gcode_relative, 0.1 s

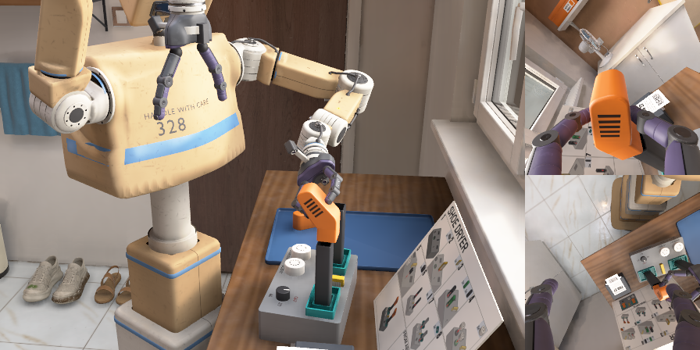R 342 -225 1364, 0 0 -100, 0 100 0, 126, tips 0 -74 146, 0 74 147. L 472 -29 1135, 59 -77 -26, -69 -31 -65, 34, tips 0 25 145, 0 -26 146. Base. Camera 1060 -906 1626, -59 71 -38, 77 64 -1

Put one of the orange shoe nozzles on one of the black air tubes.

T2 G91 G1 X-0.4 Y-1.0 Z-1.4 A0.0 B0.0 C0.0 S19.1
